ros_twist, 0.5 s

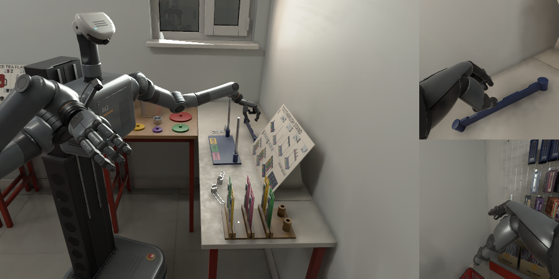R 393 -375 442, 75 11 -65, 45 -80 39, 96, tips 17 -13 122, 29 106 123, 6 107 125, -18 107 121. L 546 723 82, 26 -15 -95, -91 -36 -19, 28, tips 17 -24 123, 26 -69 125, 6 -69 125, -13 -40 66. Base. Camera 723 -864 772, -23 85 -47, 96 28 3

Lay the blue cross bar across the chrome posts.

right_twist: {linear: {x: 0.000, y: 0.000, z: 0.000}, angular: {x: 0.00, y: 0.00, z: 0.00}}
right_gripper: {position: 0.096}
right_thumb: {thumb_x: 0.000, thumb_y: 0.000, thumb_z: 0.000}
right_index: {index_x: 0.000, index_y: 0.000, index_z: 0.000}
right_middle: {middle_x: 0.000, middle_y: 0.000, middle_z: 0.000}
right_ring: {ring_x: 0.000, ring_y: 0.000, ring_z: 0.000}
left_twist: {linear: {x: -0.007, y: -0.005, z: -0.053}, angular: {x: 0.00, y: -0.02, z: 0.00}}
left_gripper: {position: 0.018}
left_thumb: {thumb_x: 0.000, thumb_y: -0.010, thumb_z: 0.000}
left_index: {index_x: -0.002, index_y: 0.010, index_z: -0.001}
left_middle: {middle_x: 0.000, middle_y: 0.012, middle_z: 0.000}
left_ring: {ring_x: 0.000, ring_y: 0.000, ring_z: 0.000}
cmd_vel: {linear: {x: 0.000, y: 0.000}, angular: {z: 0.000}}
